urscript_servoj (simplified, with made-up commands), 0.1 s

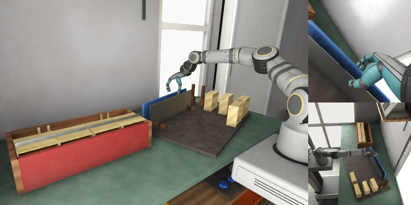R joints 38 63 62 59 -48 44 -6, 682 -50 160, 3 1 -100, 96 26 3, 45, tips 13 11 104, 20 67 105, 5 68 106. Torso joints 585. Base. Camera -89 710 428, 74 -60 -30, -62 -78 2
servoj([0.6699, 1.0989, 1.0812, 1.0214, -0.8432, 0.7732, -0.1094])
rq_move(114)
set_thumb([0.013, 0.011, 0.104])
set_index([0.020, 0.067, 0.105])
set_middle([0.005, 0.068, 0.106])
set_torso([0.585])
set_base([0.000, 0.000, 0.0000])

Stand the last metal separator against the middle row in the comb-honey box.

servoj([0.6707, 1.1066, 1.0749, 1.0291, -0.8474, 0.7591, -0.1070])
rq_move(125)
set_thumb([0.013, 0.014, 0.104])
set_index([0.020, 0.065, 0.105])
set_middle([0.005, 0.065, 0.106])
